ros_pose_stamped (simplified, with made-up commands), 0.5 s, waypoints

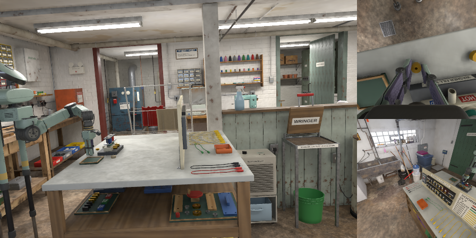R 633 -39 884, 0 0 -100, 29 96 0, 23. Base. Camera 1144 -1888 1316, 5 99 -13, 100 -6 -6
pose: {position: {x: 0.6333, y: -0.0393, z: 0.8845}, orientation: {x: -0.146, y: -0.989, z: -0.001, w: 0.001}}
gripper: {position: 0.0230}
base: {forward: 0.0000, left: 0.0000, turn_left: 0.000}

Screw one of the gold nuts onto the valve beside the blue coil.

pose: {position: {x: 0.6450, y: -0.0403, z: 0.9797}, orientation: {x: -0.056, y: -0.998, z: 0.001, w: -0.002}}
gripper: {position: 0.0185}
